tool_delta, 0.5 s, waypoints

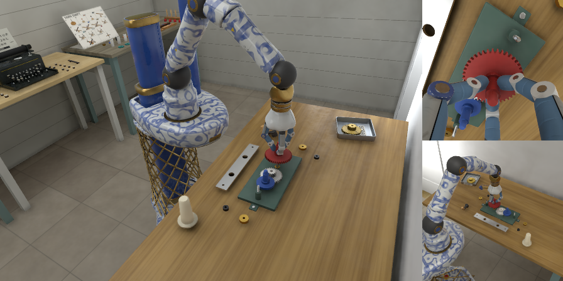R 168 575 762, 0 100 0, 86 0 -51, 13, tips 0 -14 145, 13 8 145, -12 7 145. Base. Camera 1504, -5 57 82, 100 8 0

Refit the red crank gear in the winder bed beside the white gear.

R499500505502501500487t500510495i488493493m513493492 B500500500
